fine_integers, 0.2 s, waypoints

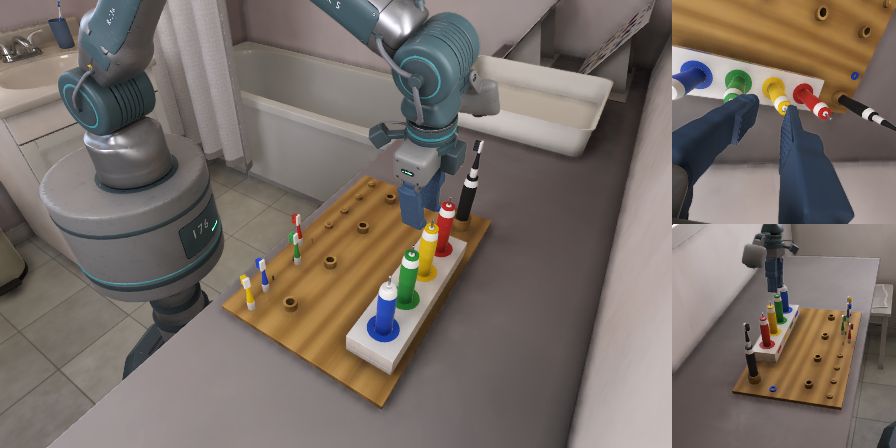R 661 -74 220, 7 23 -97, 34 91 24, 29. Camera 666 -603 616, -21 73 -65, 96 28 0
66089,-7436,22005,5551,30365,3755,2934

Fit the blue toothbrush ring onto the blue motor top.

66598,-1837,22378,6085,30241,3748,2478
